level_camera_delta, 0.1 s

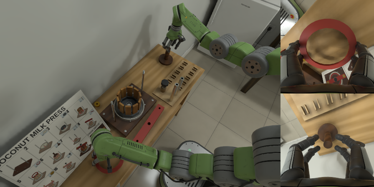R 244 792 872, 0 100 0, -83 0 -55, 42, tips 18 -29 147, 18 29 146, -18 29 146, -18 -29 147. L -105 890 192, 0 100 0, -97 0 -23, 126, tips 19 78 144, 18 -75 145, -18 -74 146, -18 76 145. Base. Camera 928, 4 84 54, 100 -5 0

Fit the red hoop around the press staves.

R501500500500500500501t500500500i500500500m500500500r500500500 L525464529500512500495t499481506i500528507m500526507r500473507 B500500500
